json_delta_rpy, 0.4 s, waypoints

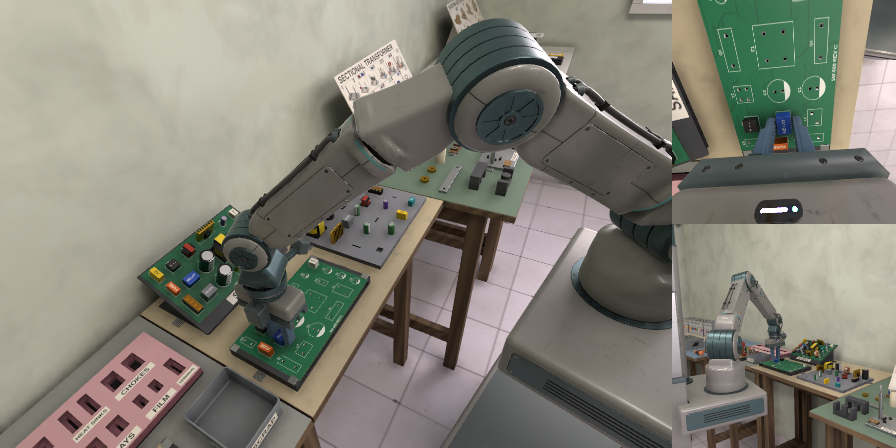R 477 422 838, 0 0 -100, -98 -21 0, 25. Base. Camera 99 608 1398, 57 -53 -63, -73 -68 -9

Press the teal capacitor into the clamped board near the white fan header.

{"arm": {"position": {"x": -0.3, "y": -6.4, "z": 34.1}, "rotation": {"roll": 0.0, "pitch": 0.0, "yaw": 1.0}}}
